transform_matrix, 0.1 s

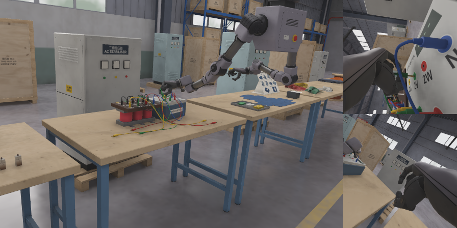R 511 -172 284, 42 43 -80, 61 51 60, 10, tips 15 29 108, 22 64 110, 5 43 75, -11 40 66, -27 38 59. L 573 476 165, -19 74 -65, -85 -46 -26, 0, tips 13 -35 108, 22 -54 109, 5 -45 63, -12 -42 56, -28 -40 51. Base. Camera -1101 1572 552, 79 -56 -26, -57 -82 7
right matrix: -0.668 0.614 0.421 0.511 0.743 0.512 0.431 -0.172 0.049 0.601 -0.798 0.284; gripper: 0.010; thumb: 0.015 0.029 0.108; index: 0.022 0.064 0.110; middle: 0.005 0.043 0.075; ring: -0.011 0.040 0.066; little: -0.027 0.038 0.059
left matrix: 0.488 -0.851 -0.194 0.573 -0.500 -0.455 0.737 0.476 -0.715 -0.263 -0.647 0.165; gripper: 0.000; thumb: 0.013 -0.035 0.108; index: 0.022 -0.054 0.109; middle: 0.005 -0.045 0.063; ring: -0.012 -0.042 0.056; little: -0.028 -0.040 0.051
base: 0.000 0.000 0.000

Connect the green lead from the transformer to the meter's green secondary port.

right matrix: -0.668 0.614 0.421 0.510 0.742 0.512 0.432 -0.172 0.050 0.601 -0.798 0.284; thumb: 0.016 0.028 0.108; ring: -0.011 0.040 0.067
left matrix: 0.488 -0.851 -0.194 0.573 -0.502 -0.455 0.735 0.478 -0.714 -0.262 -0.649 0.162; thumb: 0.017 -0.049 0.101; index: 0.021 -0.043 0.102; middle: 0.005 -0.045 0.062; little: -0.027 -0.040 0.051
